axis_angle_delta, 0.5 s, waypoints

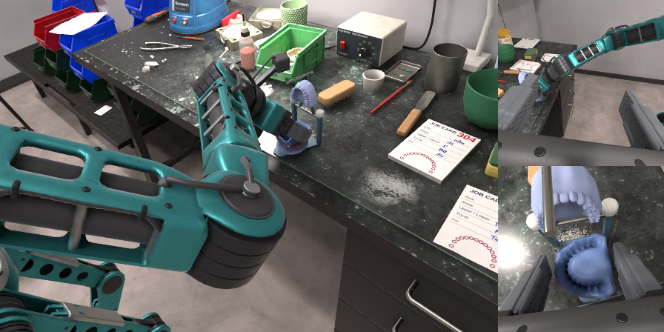R 574 -187 54, 67 -9 -73, -13 -99 0, 72. L 328 116 365, 16 -96 -25, -98 -12 -14, 94. Camera 135 -576 501, 47 57 -68, 70 -70 -10

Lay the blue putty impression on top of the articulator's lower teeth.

right position: -0.6 0.1 0.6; rotation: -0.05 0.97 0.24 0.2; gripper: 8.3
left position: 0.0 0.0 0.0
